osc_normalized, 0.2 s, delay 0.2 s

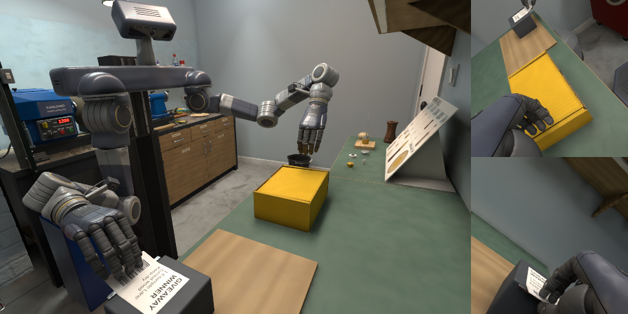R 428 -427 96, 62 -2 -78, 78 -1 62, 3, tips 15 37 124, 21 54 126, 4 55 125, -13 52 122, -28 50 109. L 553 180 152, -9 17 -98, 0 98 18, 56, tips 15 -11 124, 21 -82 125, 4 -82 125, -13 -82 122, -28 -85 109. Base. Camera 764 -605 388, -51 80 -32, 85 52 -6

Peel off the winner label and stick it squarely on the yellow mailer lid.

[0.036, -0.002, 0.091, -0.005, 0.032, 0.001, 1.00, 0.000, 0.008, -0.003, -0.001, -0.014, -0.005, -0.001, -0.006, -0.001, 0.000, 0.000, 0.000, 0.000, 0.000, 0.000, 0.000, 0.000, 0.000, 0.000, 0.000, 0.000, -0.16, 0.000, 0.000, 0.000, 0.000, 0.000, 0.000, 0.000, 0.000, 0.000, 0.000, 0.000, 0.000, 0.000, 0.000, 0.000, 0.000, 0.000, 0.000]
